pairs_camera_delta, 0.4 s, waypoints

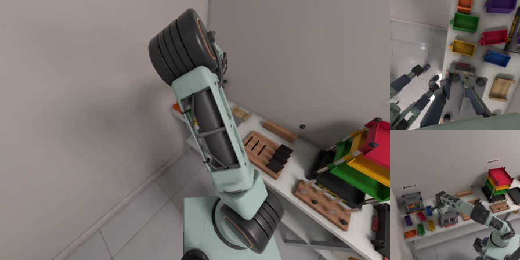R 88 -107 743, 0 62 78, 32 -74 59, 23. Base. Camera 646, 0 -63 -78

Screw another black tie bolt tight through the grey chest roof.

position x=+1 y=+2 z=-2 rotation rx=+0.3 ry=+26.9 rz=+34.3 grip=-23 | base forward=+0 left=+0 turn_left=+0.0
